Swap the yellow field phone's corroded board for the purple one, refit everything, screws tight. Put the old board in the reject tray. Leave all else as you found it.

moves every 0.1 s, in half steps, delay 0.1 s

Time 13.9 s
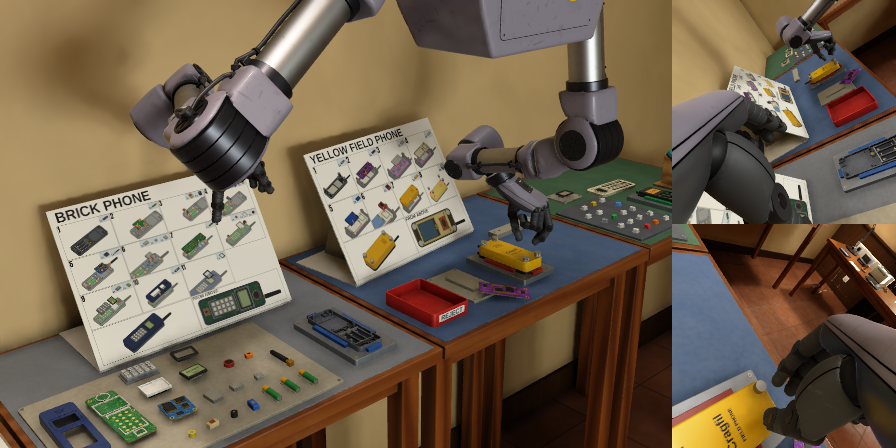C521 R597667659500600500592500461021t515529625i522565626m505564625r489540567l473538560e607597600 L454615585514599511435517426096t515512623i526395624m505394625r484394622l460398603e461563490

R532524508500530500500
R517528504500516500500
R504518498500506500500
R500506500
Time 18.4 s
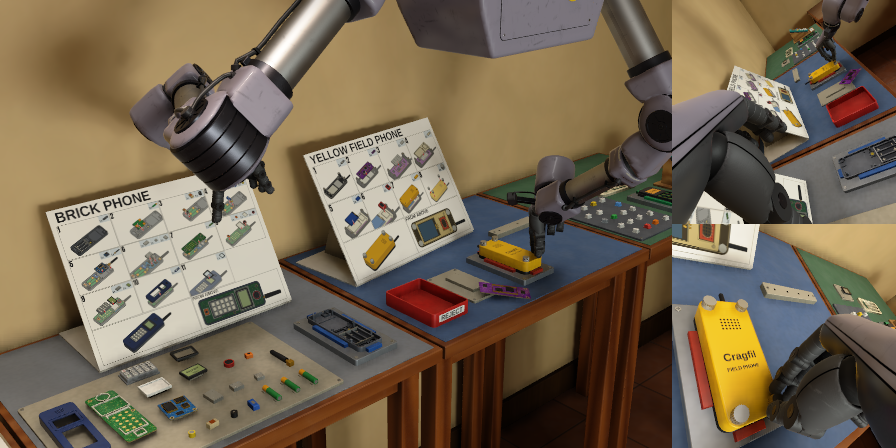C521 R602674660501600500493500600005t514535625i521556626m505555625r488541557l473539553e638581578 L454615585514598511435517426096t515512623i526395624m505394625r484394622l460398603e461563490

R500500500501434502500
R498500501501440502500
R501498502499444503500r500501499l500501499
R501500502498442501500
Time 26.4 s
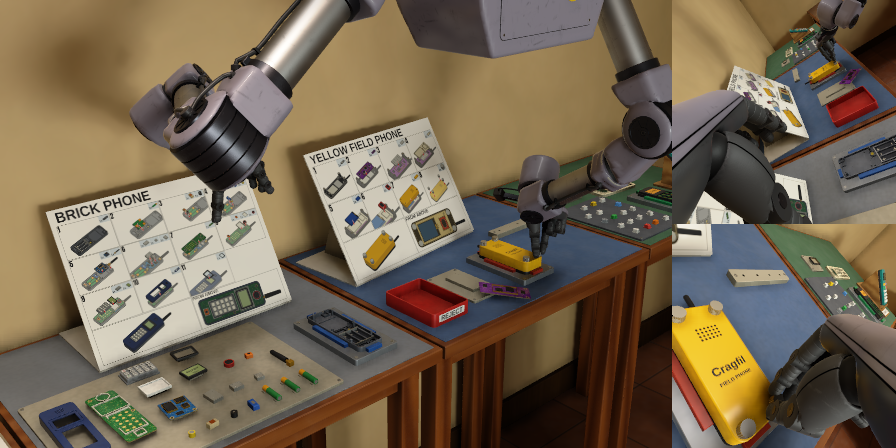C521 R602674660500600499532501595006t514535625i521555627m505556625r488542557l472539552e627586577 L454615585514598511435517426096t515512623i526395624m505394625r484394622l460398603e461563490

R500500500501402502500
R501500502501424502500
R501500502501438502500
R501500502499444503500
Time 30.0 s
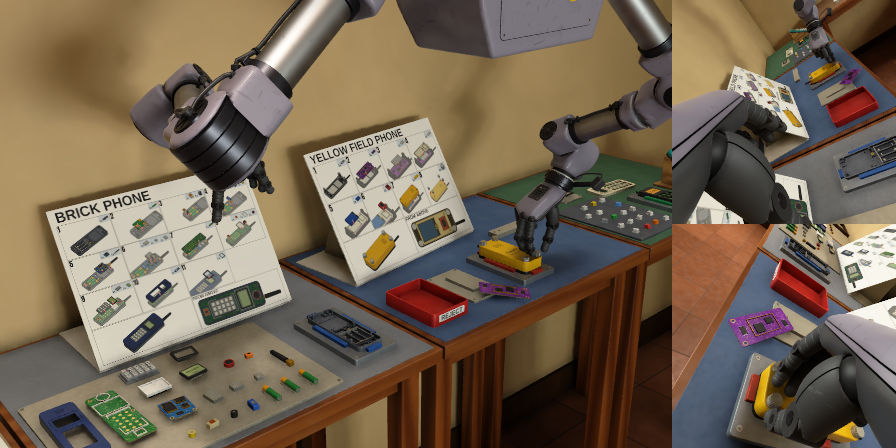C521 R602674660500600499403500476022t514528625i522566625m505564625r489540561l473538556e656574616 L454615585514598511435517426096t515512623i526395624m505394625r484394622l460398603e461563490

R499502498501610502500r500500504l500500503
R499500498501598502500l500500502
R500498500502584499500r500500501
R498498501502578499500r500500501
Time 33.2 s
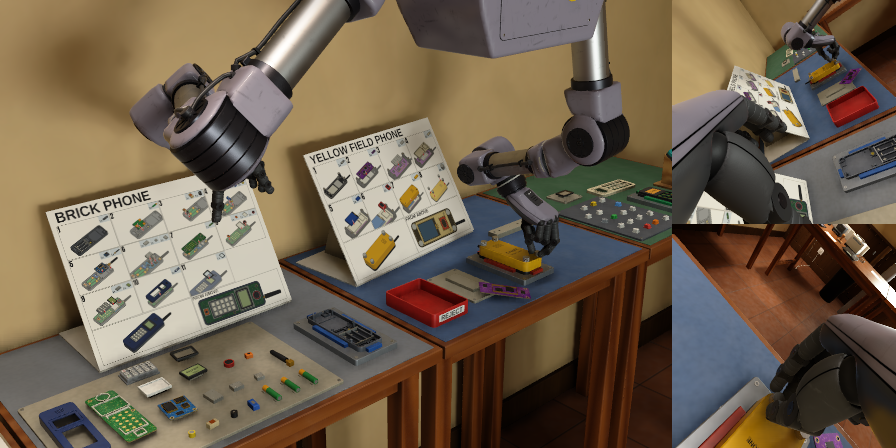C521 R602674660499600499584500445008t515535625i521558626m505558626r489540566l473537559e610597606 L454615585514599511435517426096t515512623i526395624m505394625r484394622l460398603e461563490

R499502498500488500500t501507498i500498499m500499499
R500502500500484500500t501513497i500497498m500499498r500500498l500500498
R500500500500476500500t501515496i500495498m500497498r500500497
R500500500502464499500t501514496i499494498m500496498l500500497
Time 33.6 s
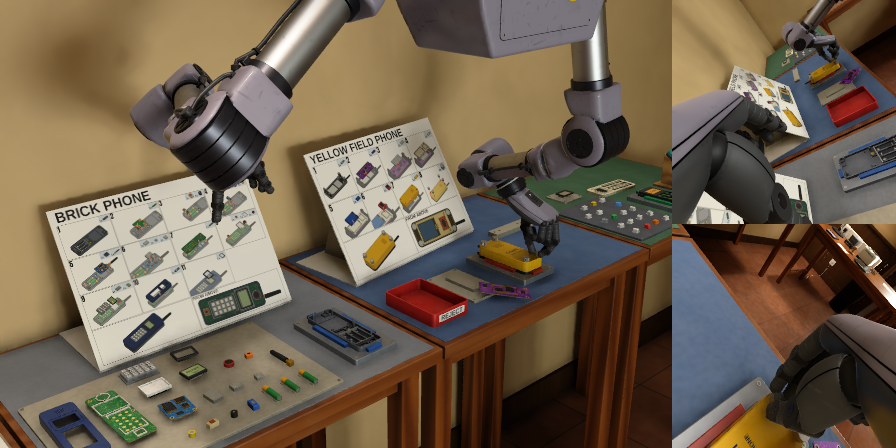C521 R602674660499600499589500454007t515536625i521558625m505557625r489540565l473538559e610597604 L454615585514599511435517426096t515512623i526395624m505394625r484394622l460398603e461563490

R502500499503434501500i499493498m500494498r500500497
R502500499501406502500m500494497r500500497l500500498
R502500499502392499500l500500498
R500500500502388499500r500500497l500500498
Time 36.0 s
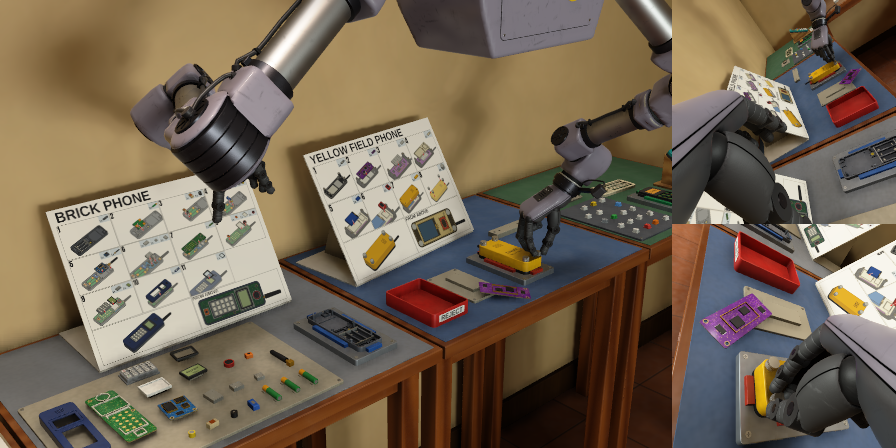C521 R602674660500600501403500476006t515536625i521557625m505556625r488542556l472539551e657573613 L454615585514598511435517426096t515512623i526395624m505394625r484394622l460398603e461563490

R496500502498390501500
R496500502498388501500
R496500502497388499500
R497500499499390498500
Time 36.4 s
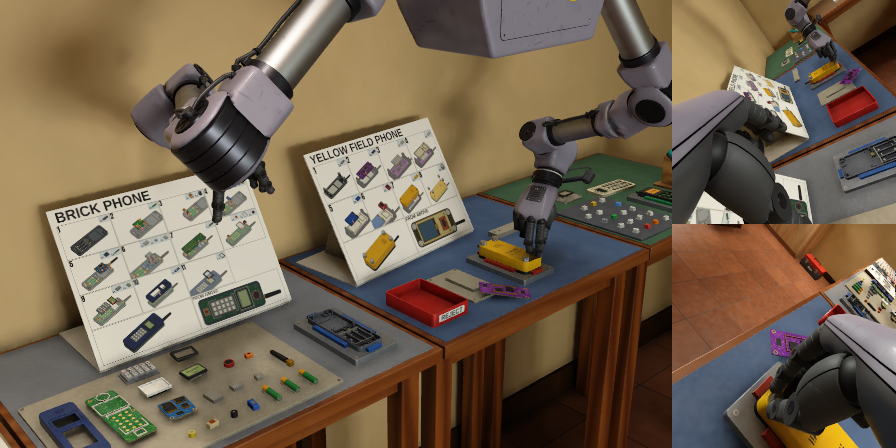C521 R603674660499600500463500407006t515536625i521557625m505556625r488543556l472540550e638586622 L454615585513599511435517426096t515512623i526395624m505394625r484394622l460398603e461563490

R497500499499390498500
R497502499499394498500
R497500497498430496500
R497500497498474496500
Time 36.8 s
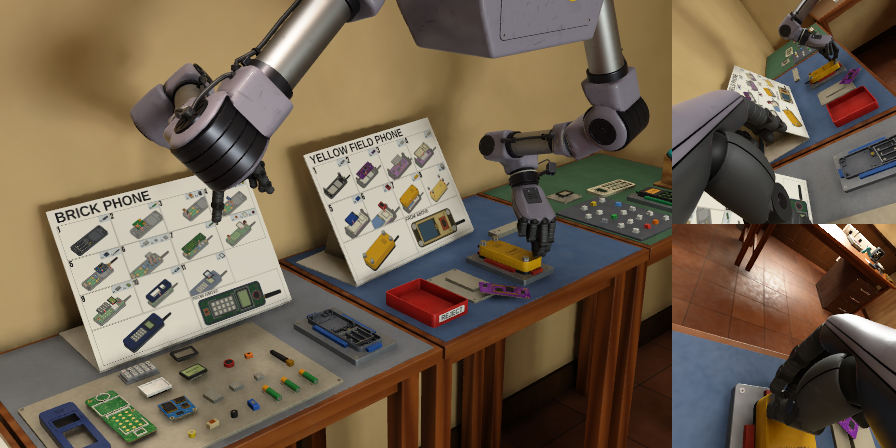C521 R602674660498600500531500405006t515536625i521557626m505556625r488543556l472540550e621594617 L454615585513599511435517426096t515512623i526395624m505394625r484394622l460398603e461563490

hold
hold
R499500498500506500500t500511496i500495498m500496498
R499500498500518500500t500504499i500498499m500498499
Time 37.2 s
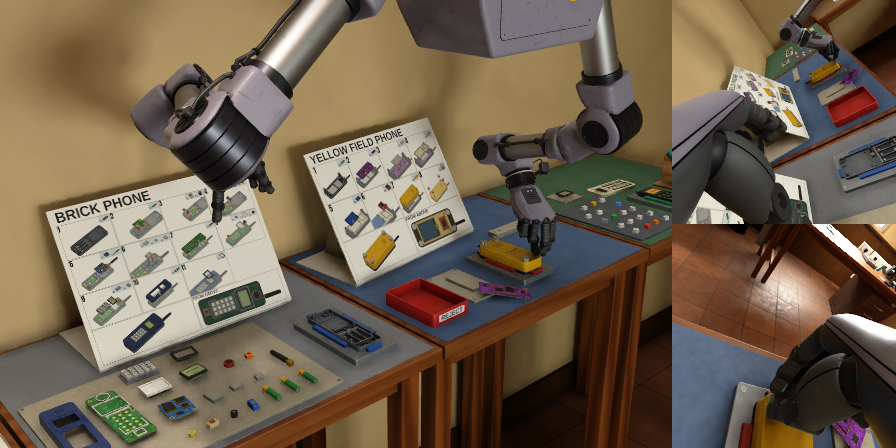C521 R602674660499600499534500406006t515536625i521557626m505556625r488543556l472540550e620594617 L454615585514598511435517426096t515512623i526395624m505394625r484394622l460398603e461563490

R499500498500554500500t500499500i500501500m500501500
R499500498500592500500
R500498500500610500500t500499500i500501500m500501500
R500498500500614500500i500501500m500501500
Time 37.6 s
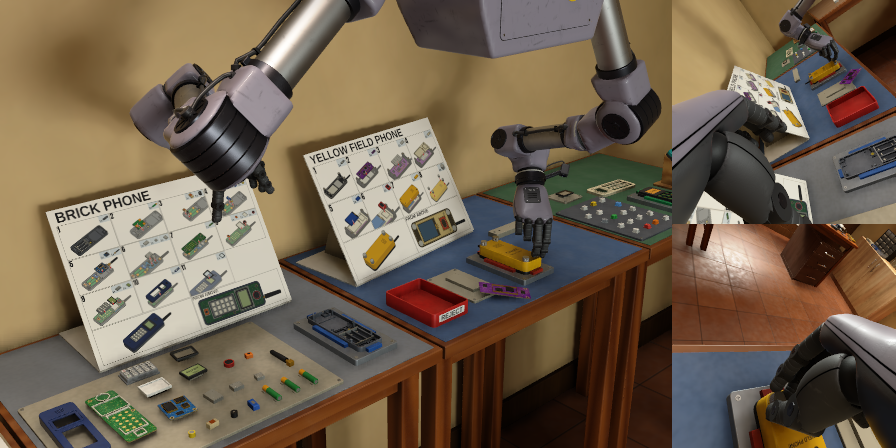C521 R602674660500600500486500401009t514534625i521559626m505558625r488543556l472540550e629591620 L454615585514598511435517426096t515512623i526395624m505394625r484394622l460398603e461563490

R500498500498618501500t500498500i500502500m500503500
R500498500499616503500t501494499i501506500m500506500r500499502l500499502
R500498500501616502500i500505500r500498506l501498505
R501498497501614502500t500497499i500502500m500503500r500497507l501497506
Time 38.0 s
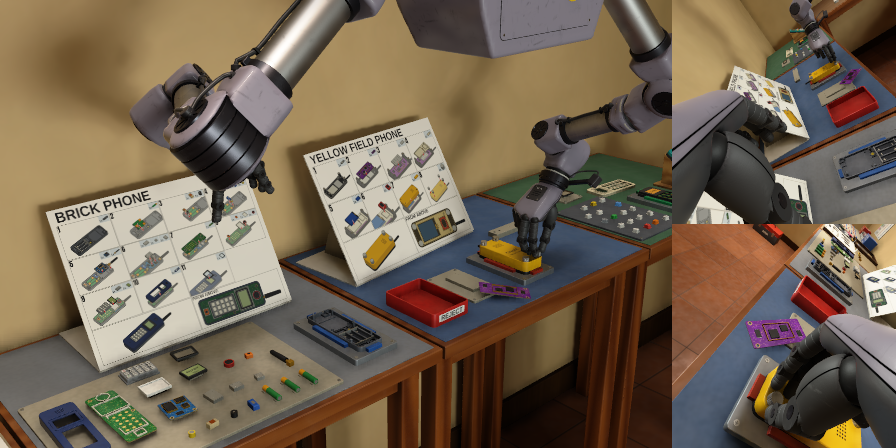C521 R602674660501600500410500456019t515530625i522564626m505563625r488542558l473539552e653576618 L454615585514598511435517426096t515512623i526395624m505394625r484394622l460398603e461563489

R501500497501612502500r500498506l500498505
R500500500501608502500t500501500r500499505l500500504
R498500501503598501500
R499500498502586499500l500500502
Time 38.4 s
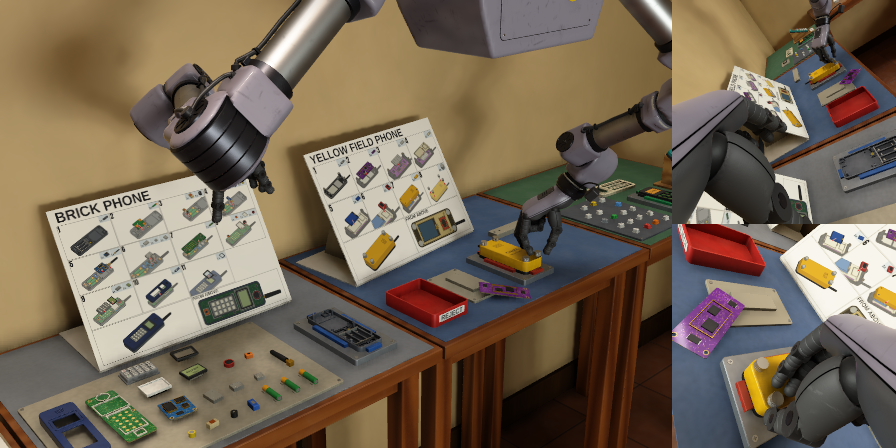C521 R602674660500600499406500535019t515529624i522564626m505564625r489540565l473538558e658572603 L454615585514598511435517426096t515512623i526395624m505394625r484394622l460398603e461563490

R497500499502576499500
R498500501504570498500l500500501
R499500498504564498500
R498500501502558499500
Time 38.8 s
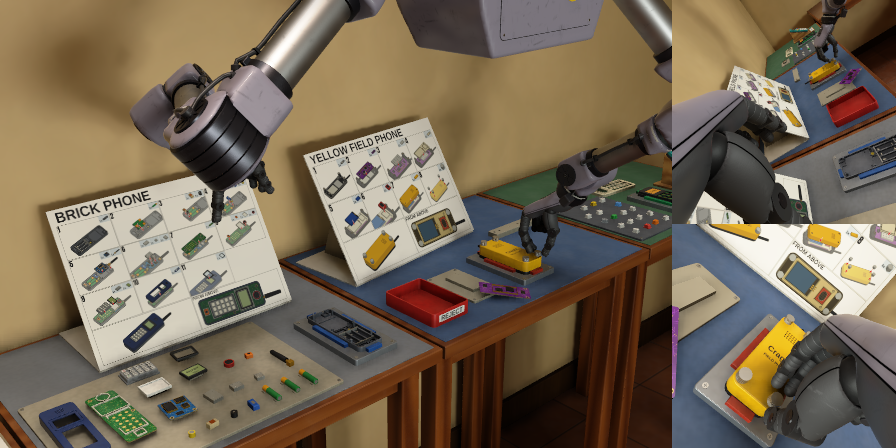C521 R602674660500600499432501574019t515530624i522564626m505564625r489540566l473537559e651575590 L454615585514599511435517426096t515512623i526395624m505394625r484394622l460398603e461563490

R498500501502560499500
R496500500502562499500
R497502499502564499500
R498500501502566499500
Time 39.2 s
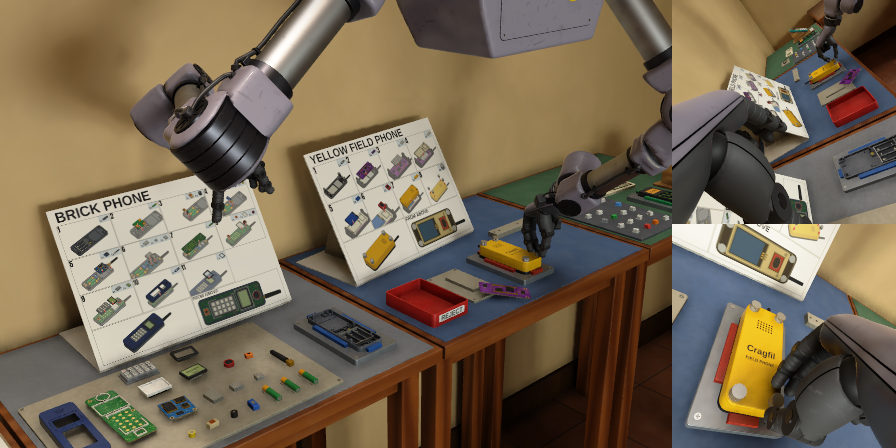C521 R602674660500600499478501597019t515530624i522564626m505564625r489540566l473538560e641579580 L454615585514599511435517426096t515512623i526395624m505394625r484394622l460398603e461563490

R499500503502580499500
R499500503500598500500
R499500503500612500500
R499500503500616500500
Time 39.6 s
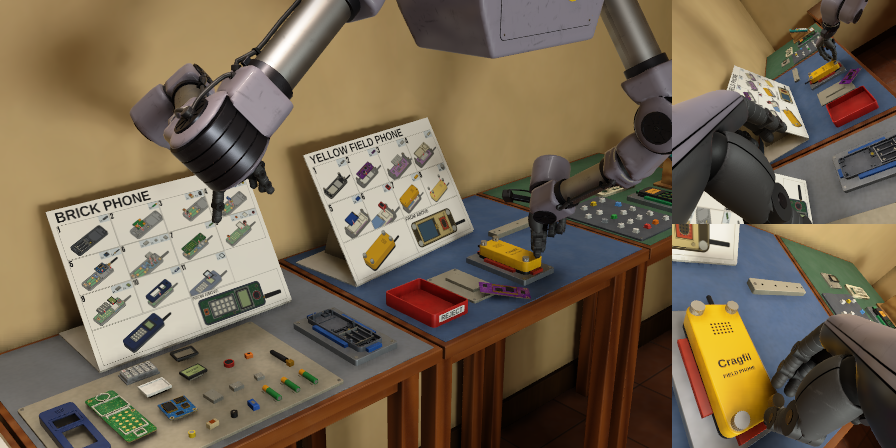C521 R602674660499600500547501588019t515530624i522564626m505564625r489540566l473538560e626586577 L454615585513599511435517426096t515512623i526395624m505394625r484394622l460398603e461563489

R500500500499612498500
R500500500497614499500
R498500501497612499500
R499500503497614499500
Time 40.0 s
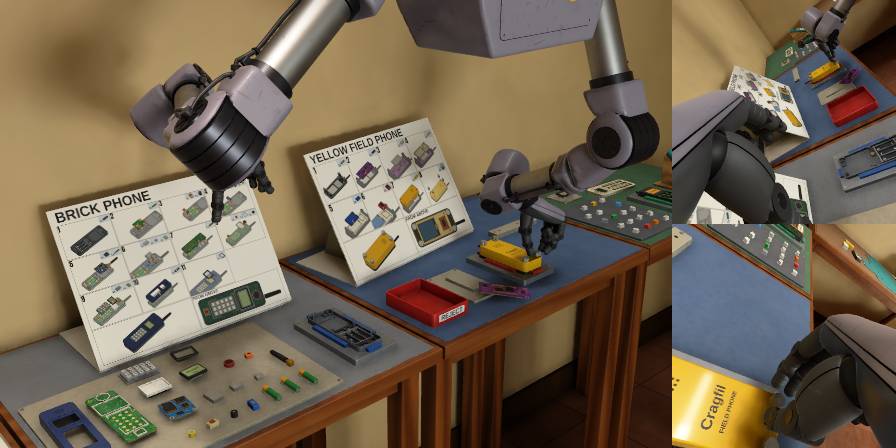C521 R602674660499600501597501523019t515530624i522564626m505564625r489540566l473538560e612594587 L454615585513599511435517426096t515512623i526395624m505394625r484394622l460398603e461563489

R501500502497614499500
R503500501496614500500
R501500502496586500500
R501500502496538500500
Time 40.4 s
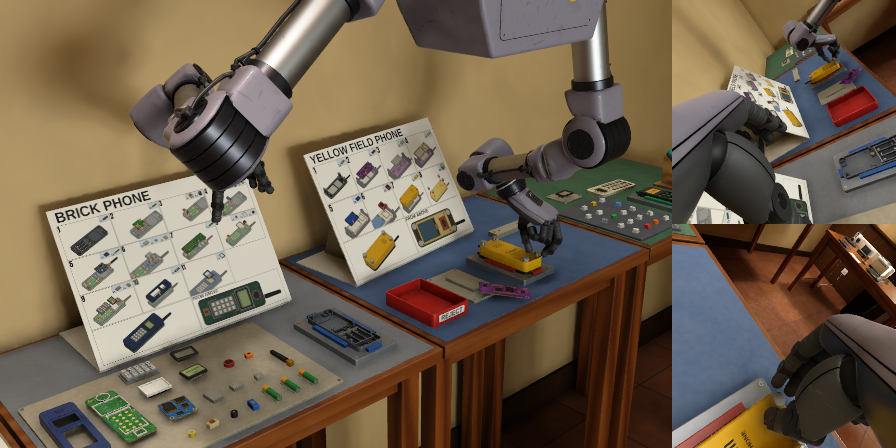C521 R602674661500600501588501453019t515530624i522564626m505564625r489540566l473538560e609596601 L454615585513598511435517426096t515512623i526395624m505394625r484394622l460398603e461563489

R499500498
hold
Ri500498500
R500502500t500504500i500495500m500496500
Rt500505500i499494500m500495500
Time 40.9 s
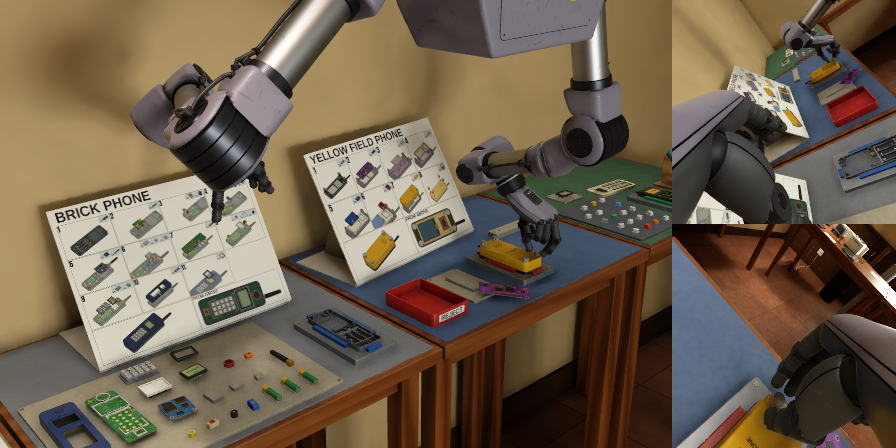C521 R602674660500600499584500445018t515530624i522563626m505564625r489540566l473538560e610597606 L454615585514599511435517426096t515512623i526395624m505394625r484394622l460398603e461563490

R501502497t500505500i499494500m500495500
R501504497t500505500i499493500m500495500
R499504498500498500500t500505500i500499499m500495500
R500502500500494500500t500500499m500495500
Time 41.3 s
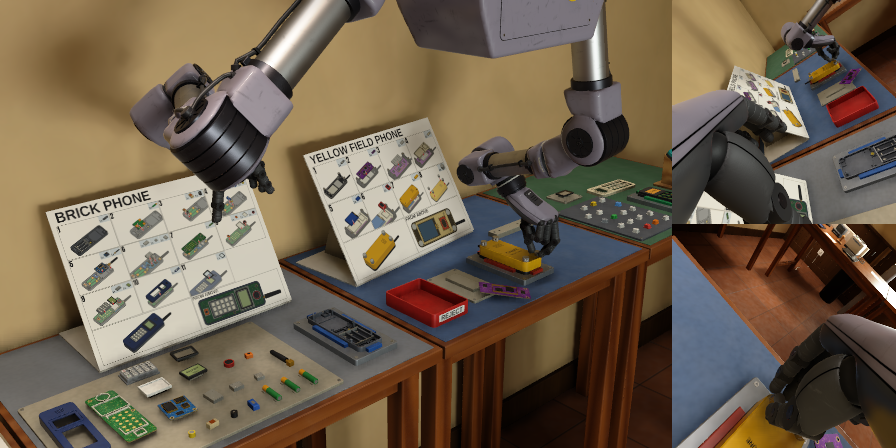C521 R602674660500600499584500445009t515534625i521557626m505558625r489540566l473538560e610597605 L454615585514598511435517426096t515512623i526395624m505394625r484394622l460398603e461563490

R499502498501490502500t500505498i499494498m500498499
R500500500500488500500t501510497i499490498m500496497r500501498l500500498
R498500501500480500500t501512497r500500497
R498500501500470500500l500500497
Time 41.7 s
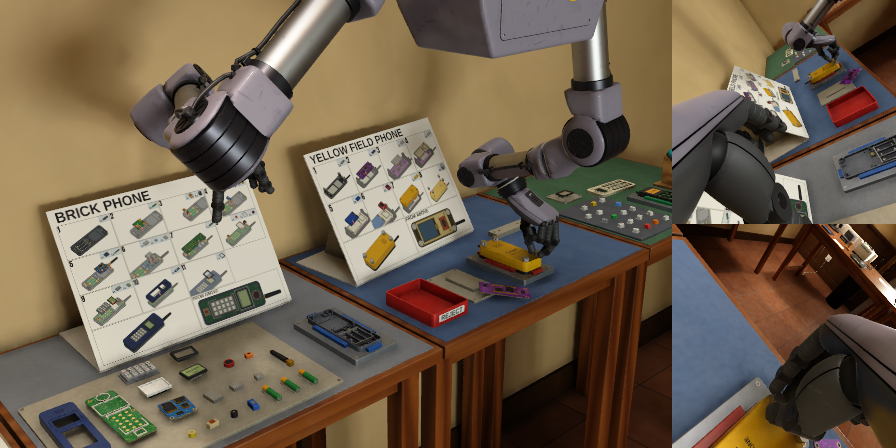C521 R602674660500600499587500451007t515534624i521556626m505556625r489540565l473538559e610597604 L454615585514598511435517426096t515512623i526395624m505394625r484394622l460398603e461563490

R500500500503446501500m500496498r500500497
R500500500503414501500t501512496i499491497m500495498r500500497l500500498
R499500498500396500500t501514495i499490496m500494497l500500498
R499500498500388500500t501515495r500500497l500500498
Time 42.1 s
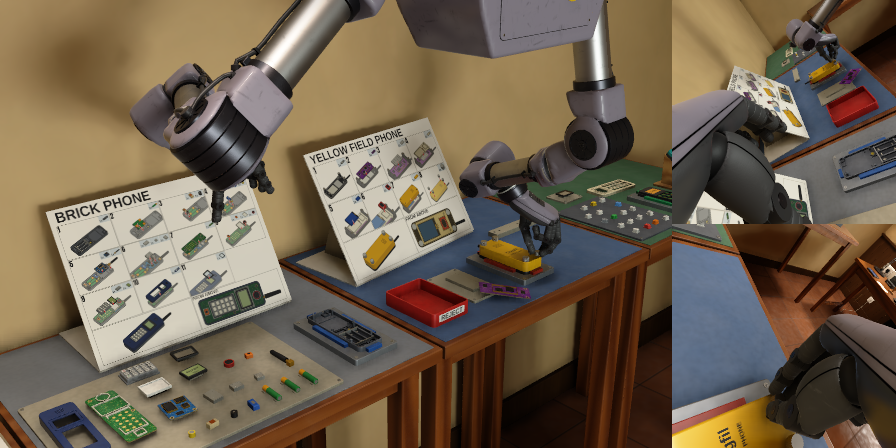C521 R602674660499600500600501500005t515535624i521555626m505556625r489540561l473538556e611595591 L454615585514599511435517426096t515512623i526395624m505394625r484394622l460398603e461563490

R500500500502388499500l500500498
R500500500503388501500r500501497l500501498
R500500500503388501500
R500498500503386501500
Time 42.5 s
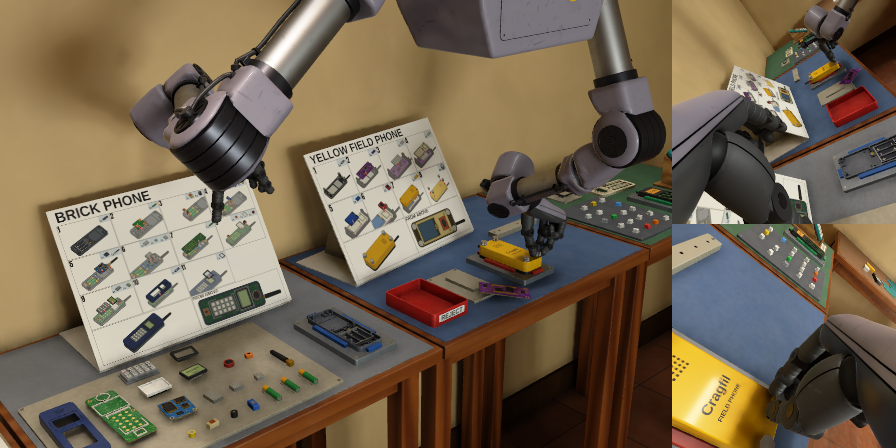C521 R602674660500600499575501566005t515535624i521555626m505556625r488540558l473538554e618590580 L454615585514599511435517426096t515512623i526395624m505394625r484394622l460398603e461563490

R500498500501390502500r500501499l500501498
R500500500501390502500
R500498500501402502500
R501498502501424502500r500501499l500501499
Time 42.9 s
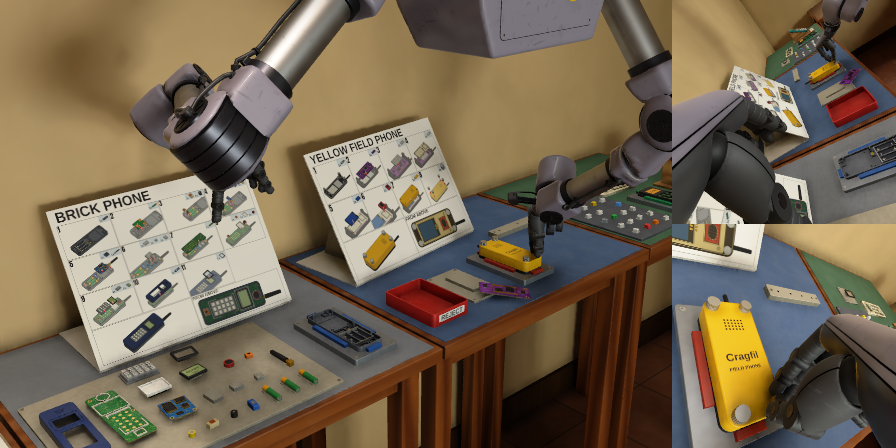C521 R602674660501600499501501600005t515535624i521555626m505556625r488542557l472539552e636582578 L454615585514598511435517426096t515512623i526395624m505394625r484394622l460398603e461563490

R501498502501438502500
R501498502501444502500
R502498504501442502500
R501498502500440500500
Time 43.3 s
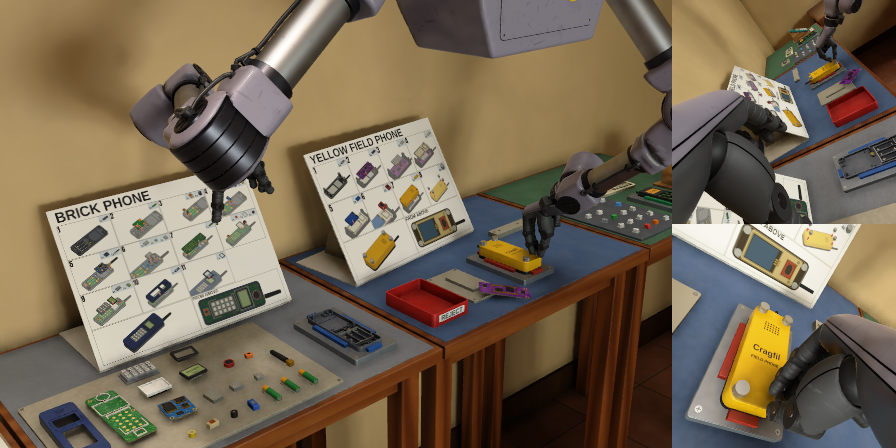C521 R602674660500600500448500585005t515535624i521555626m505556625r488543556l472540551e647577584 L454615585514599511435517426096t515512623i526395624m505394625r484394622l460398603e461563490

R499498503500438500500
R499498503498436501500
R499498503498428501500
R499498503498418501500
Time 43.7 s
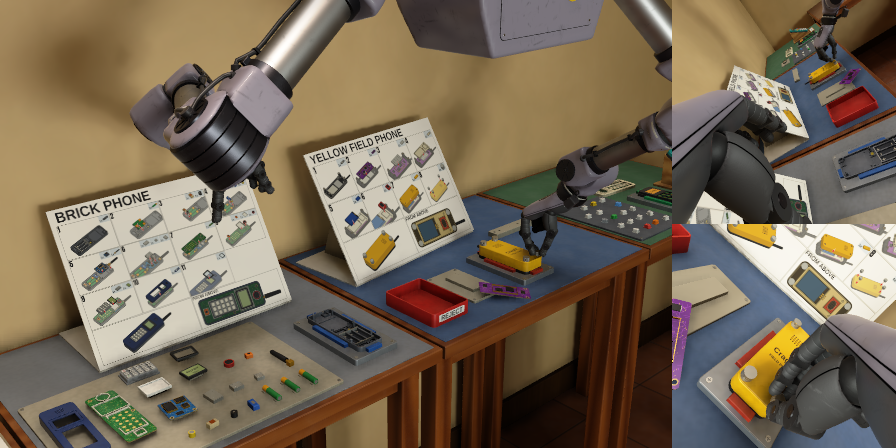C521 R602674660500600500415500552005t515535624i521555626m505556625r488543556l472540551e656573598 L454615585514598511435517426096t515512623i526395624m505394625r484394622l460398603e461563490

R499498503498408501500
R498498501498398501500
R498498501498392501500
R497498503498388501500
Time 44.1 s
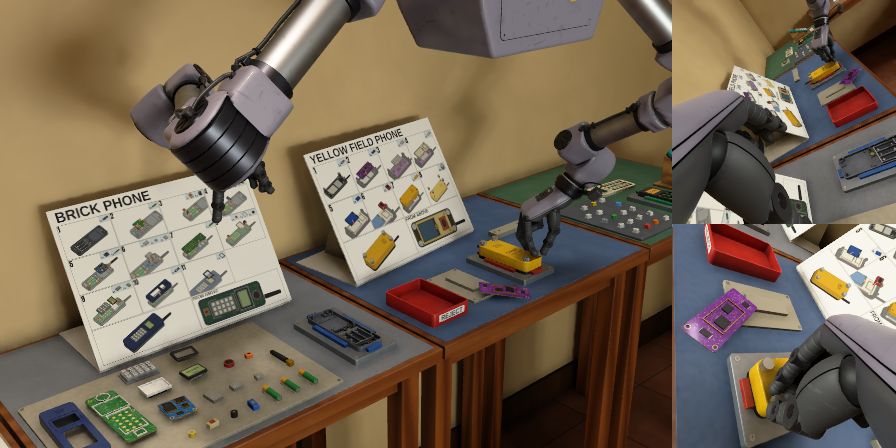C521 R602674660501600501401501483005t515535624i521555626m505556625r488543556l472540551e655574615 L454615585514599511435517426096t515512623i526395624m505394625r484394622l460398603e461563490

R497500503498390501500
R497500503498390501500
R496498502497390499500
R496500502499388498500
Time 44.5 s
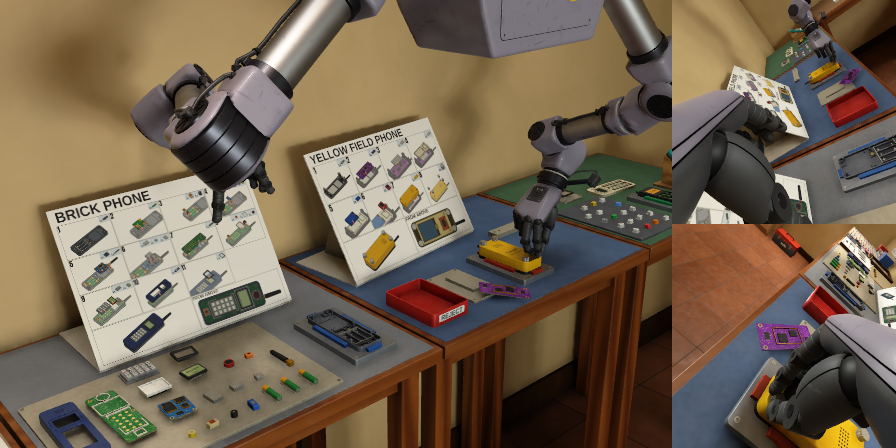C521 R602674660499600501446500416005t515535624i521555626m505556625r488543556l472540551e640585621 L454615585514599511435517426096t515512623i526395624m505394625r484394622l460398603e461563490

R496500502499388498500
R496500502499390498500
R496498502498414496500
R496494500498458496500
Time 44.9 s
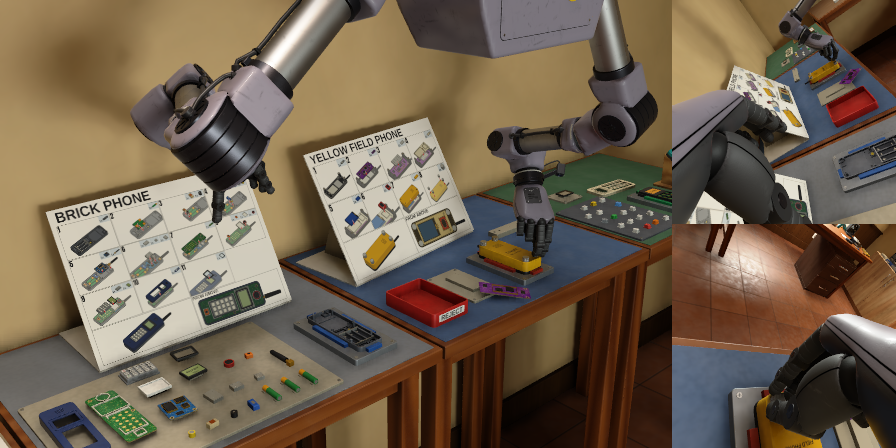C521 R602674660498600500524500403005t515535624i521555626m505556625r488543556l472540551e621594617 L454615585513599511435517426096t515512623i526395624m505394625r484394622l460398603e461563490

R497494499501488497500
hold
hold
R498498501
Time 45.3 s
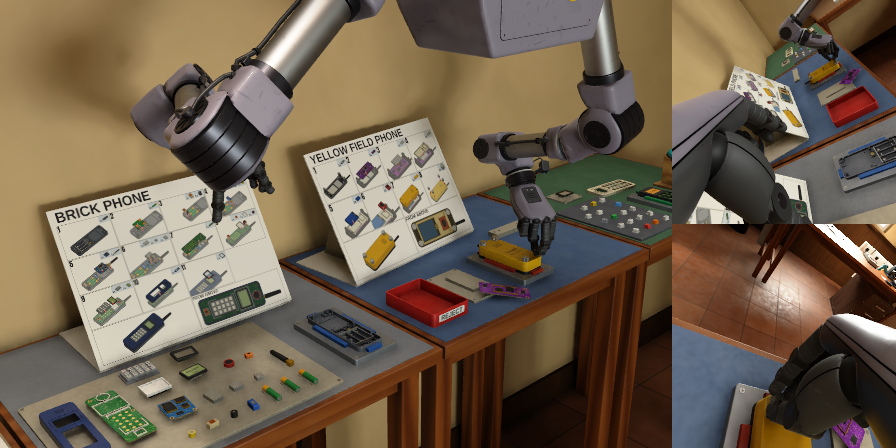C521 R602674660499600500534500406005t515536624i521555626m505556625r488543556l472540551e620594616 L454615585514599511435517426096t515512623i526395624m505394625r484394622l460398603e461563490

hold
hold
hold
R499488503500504500500
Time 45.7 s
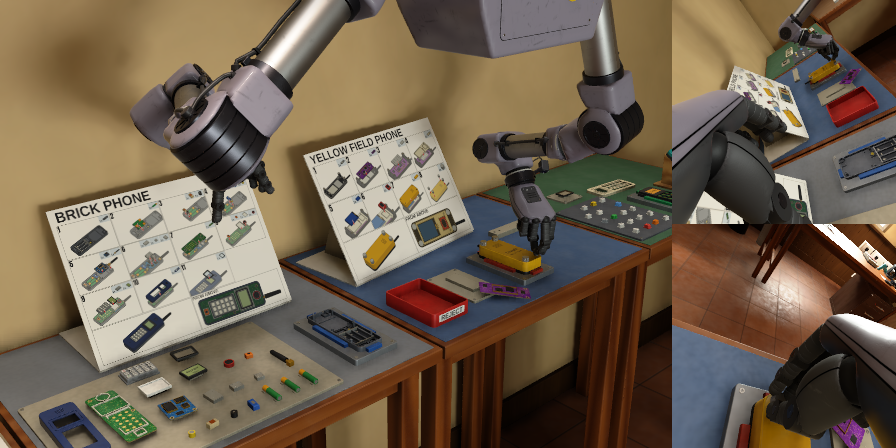C521 R602673660500600500534500406005t515536624i521555626m505556625r488543556l472540551e620594616 L454615585514598511435517426096t515512623i526395624m505394625r484394622l460398603e461563490

R499478507500516500500
R497482528500548500500
R495494545498582501500
R493498560498600501500
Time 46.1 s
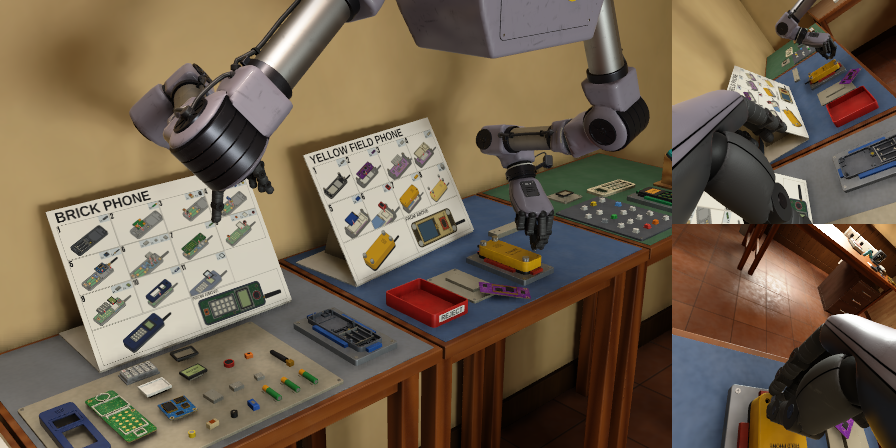C521 R601670664500600500509500400005t515536624i521555626m505556625r488543556l472540551e627591624 L454615585514599511435517426096t515512623i526395624m505394625r484394622l460398603e461563489

R492500562500608500500
R491502565500616500500
R492502562499614503500
R492500562501612502500
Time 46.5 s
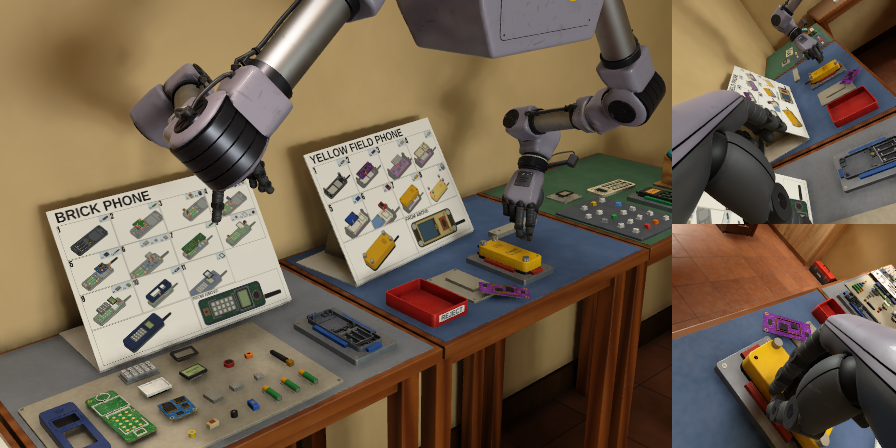C521 R600671676501600500442500419005t515536624i521555626m505556625r488543556l472540551e636584633 L454615585514598511435517426096t515512623i526395624m505394625r484394622l460398603e461563489

R493500564501614502500
R491502565501616502500
R492504562503612501500
R493502560503606501500
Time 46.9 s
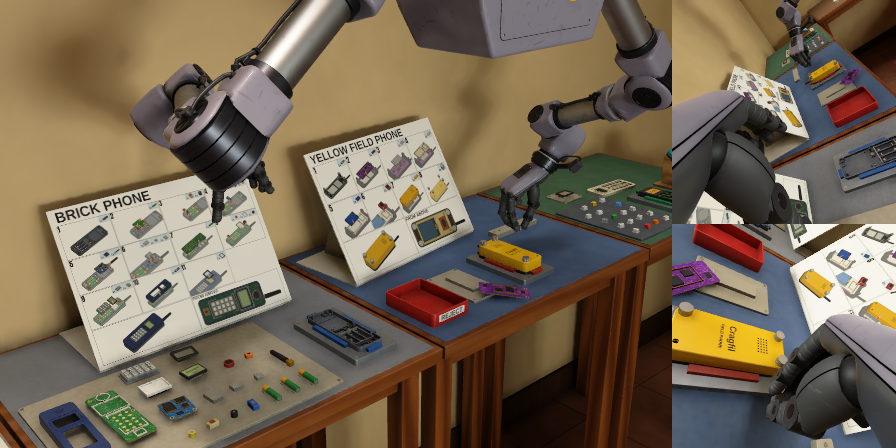C521 R597671691500600499400500500005t515536624i521555626m505556625r488543556l472540551e646578631 L454615585514598511435517426096t515512623i526395624m505394625r484394622l460398603e461563490

R493502555503600501500
R492502551502594499500
R490502548502588499500
R492500547504584498500
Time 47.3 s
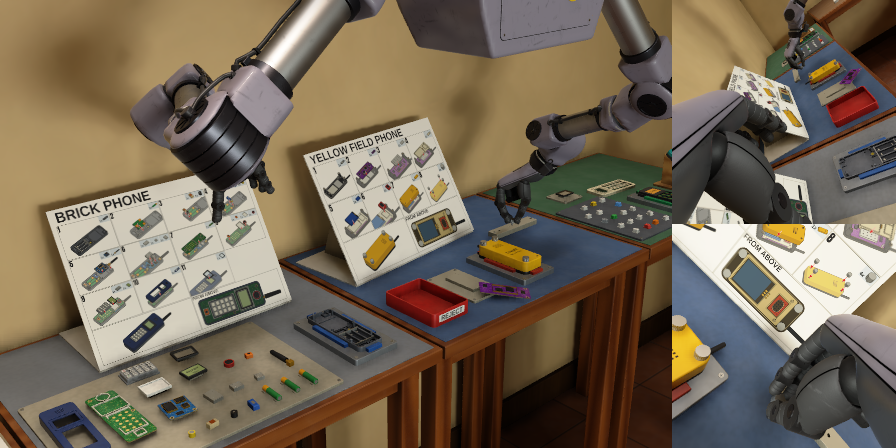C521 R596671702500600498425501566005t515536624i521555626m505556625r488543556l472540551e641584623 L454615585514599511435517426096t515512623i526395624m505394625r484394622l460398603e461563490

R493500549504586498500
R491502550502588499500
R492508547502582499500
R493522540504570498500
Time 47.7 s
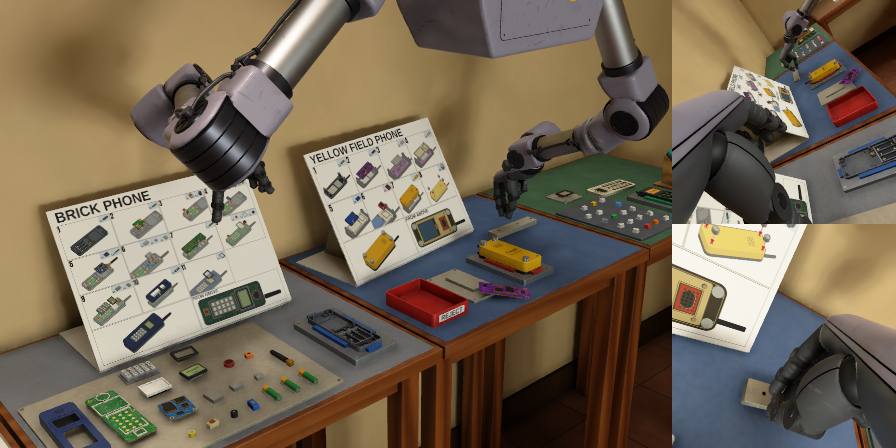C521 R594672713499600498479501598005t515536624i521555626m505556625r488543556l472540551e627591622 L454615585513599511435517426096t515512623i526395624m505394625r484394622l460398603e461563489

R495530528504550498500
R495524513501524497500
R499514503501508497500
hold
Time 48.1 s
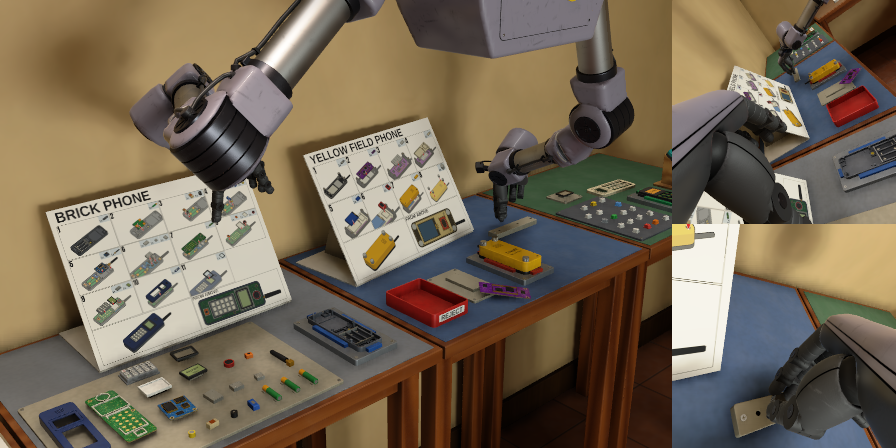C521 R593676718499600500509501600005t515536624i521555626m505556625r488543556l472540551e617594625 L454615585513599511435517426096t515512623i526395624m505394625r484394622l460398603e461563489

hold
hold
R500502500
R499504498
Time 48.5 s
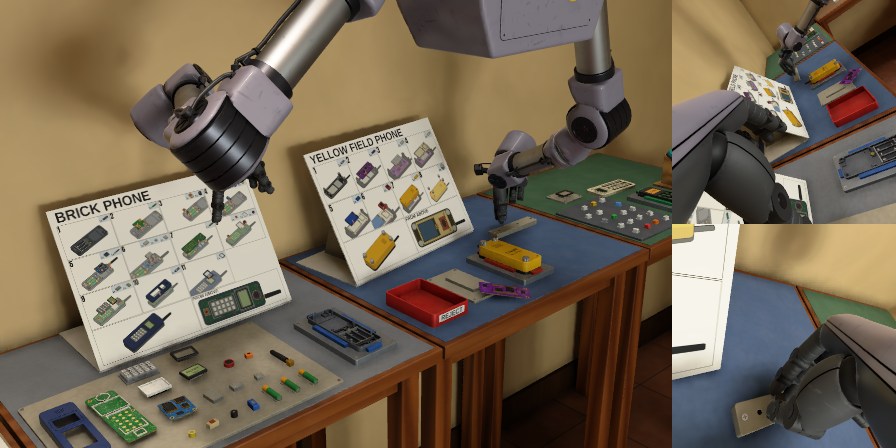C521 R593677718500600500509500600005t515536624i521555626m505556625r488543556l472540551e617594624 L454615585514599511435517426096t515512623i526395624m505394625r484394622l460398603e461563490

R497506497
R496508495
R498508494
R498508494
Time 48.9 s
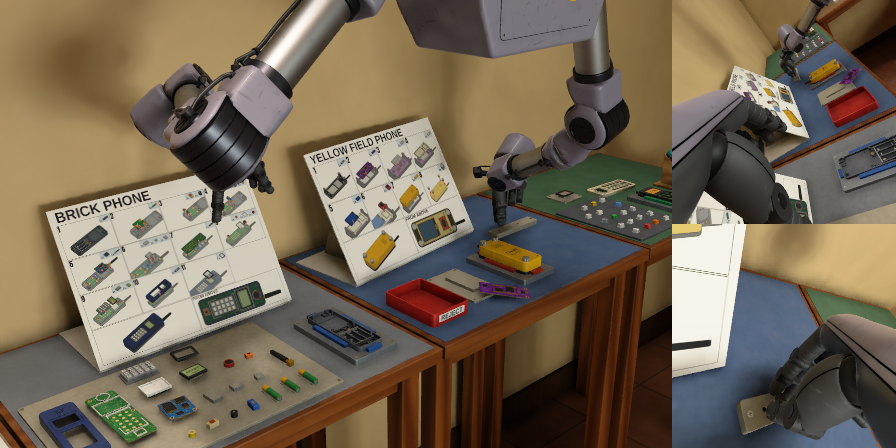C521 R592679717500600500509500600005t515536624i521555626m505556625r488543556l472540551e616594624 L454615585514599511435517426096t515512623i526395624m505394625r484394622l460398603e461563490

R498508494500502500500
R498508496
R498508496
R499510498
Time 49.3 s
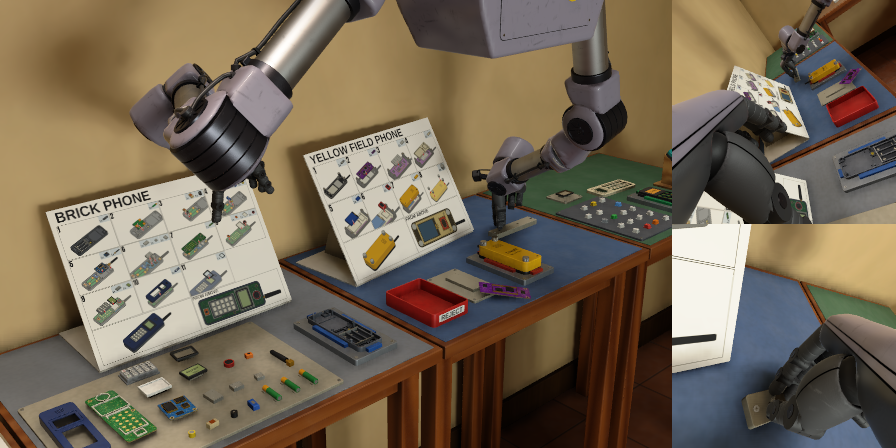C521 R592680716500600500510500600005t515536624i521555626m505556625r488543556l472540551e615594624 L454615585514599511435517426096t515512623i526395624m505394625r484394622l460398603e461563490

R499508498
R500498500
Rt502516495i499491497m500495498
R502498499
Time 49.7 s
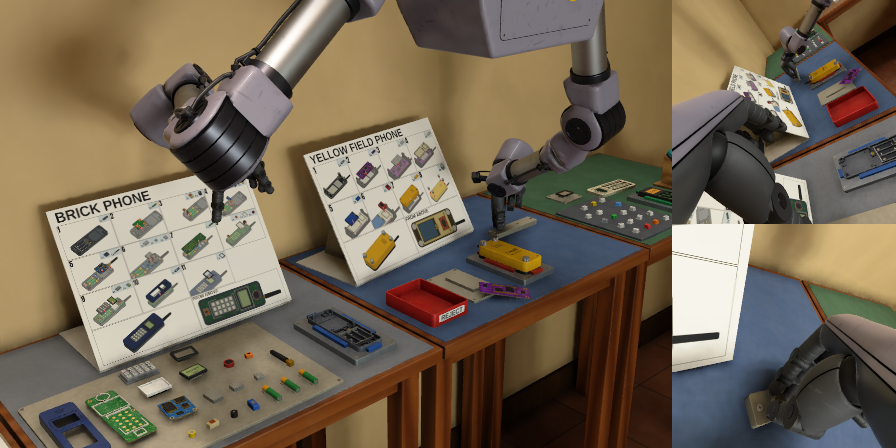C521 R592681716500600500510500600005t515536624i521555626m505556625r488543556l472540551e615594624 L454615585514598511435517426096t515512623i526395624m505394625r484394622l460398603e461563490

hold
hold
R500500500
hold
hold
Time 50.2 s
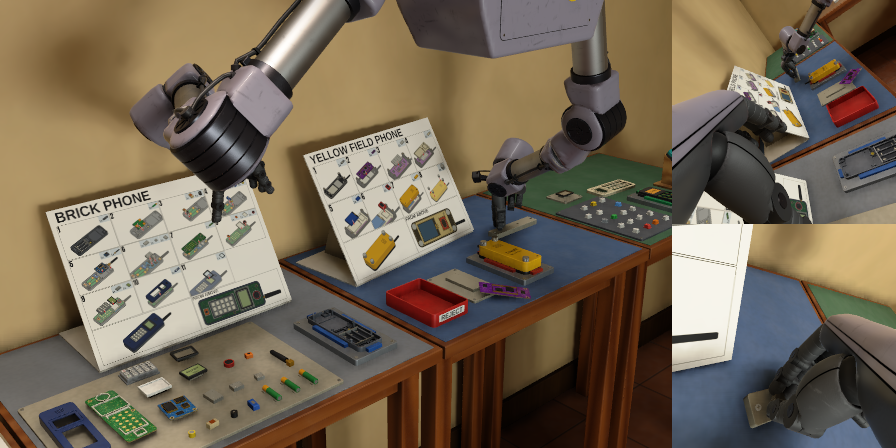C521 R592681716500600500510500600005t515536624i521556626m505557625r488543556l472540551e615594624 L454615585514599511435517426096t515512623i526395624m505394625r484394622l460398603e461563490

R500502500
hold
R502502499
R504502498
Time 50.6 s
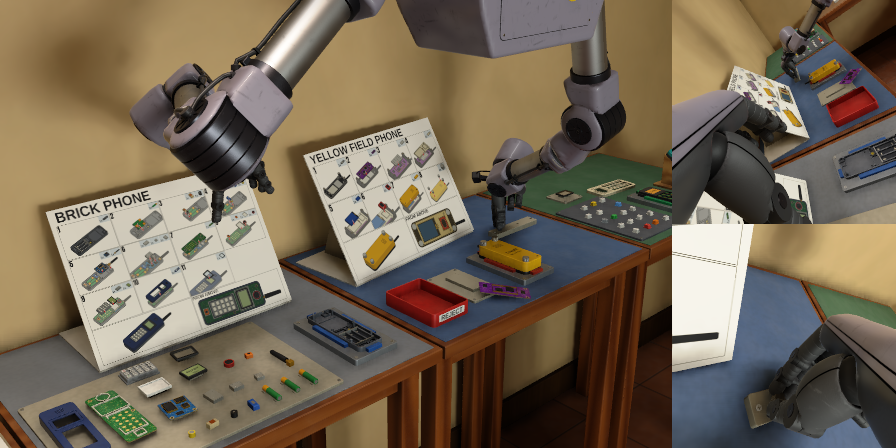C521 R592681716500600500510500600005t515536624i521556626m505557625r488543556l472540551e615594624 L454615585514599511435517426096t515512623i526395624m505394625r484394622l460398603e461563490

R504502498
R503502497
R501502497
R500502496
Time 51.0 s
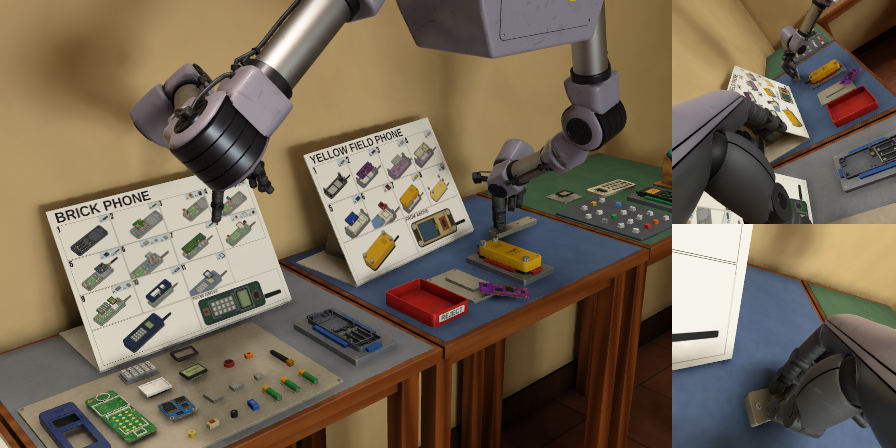C521 R592681716500600500510500600005t515537624i521556626m505557625r488543556l472540551e615594624 L454615585514599511435517426096t515512623i526395624m505394625r484394622l460398603e461563490

R498502496
R499502498
R498504501t502514495i499489496m500493497
hold
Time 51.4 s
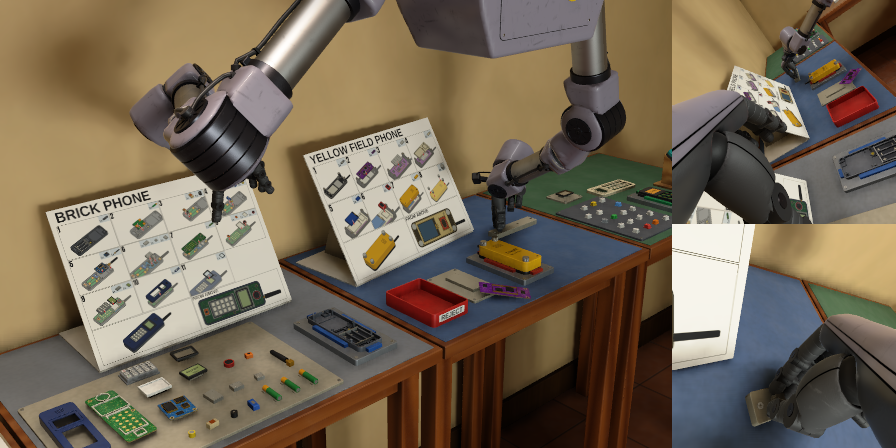C521 R592681716500600500510500600005t515537624i521556626m505557626r488543556l472540551e614595624 L454615585514599511435517426096t515512623i526395624m505394625r484394622l460398603e461563490

R501502502
hold
R502500499
hold
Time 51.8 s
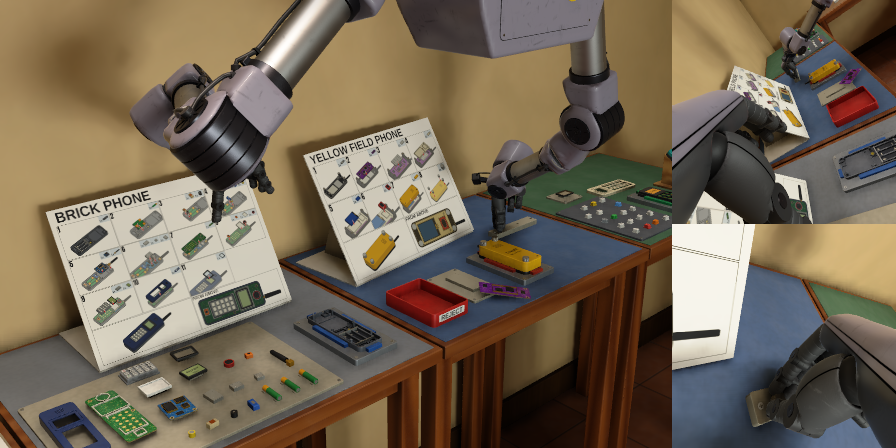C521 R592682716500600500510500600005t515536624i521556626m505557625r488543556l472540551e614595624 L454615585514599511435517426096t515512623i526395624m505394625r484394622l460398603e461563490

hold
Rt501510497i499493498m500495498
Rt500503499i500498499m500499499
Rt500499500i500501500m500501500
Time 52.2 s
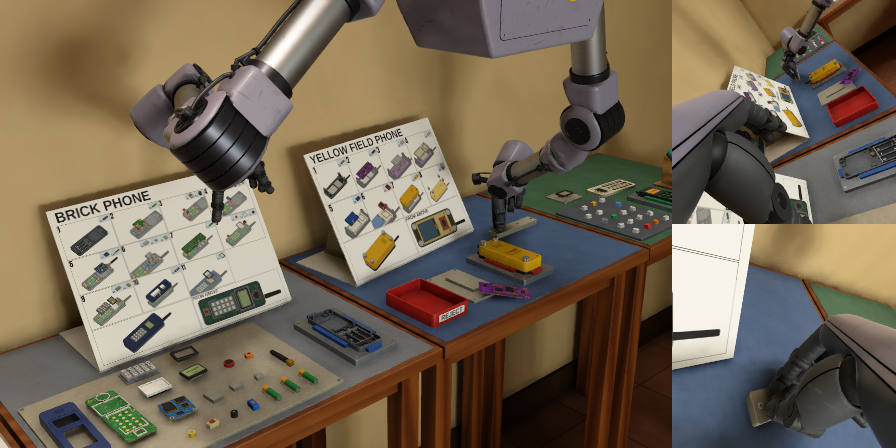C521 R592682716500600500510500600005t515536624i521556627m505557626r488543556l472540551e614595624 L454615585514599511435517426096t515512623i526395624m505394625r484394622l460398603e461563490

hold
Rt500499500i500501500m500501500
Rm500501500
Rt500497500i500503500m500503500
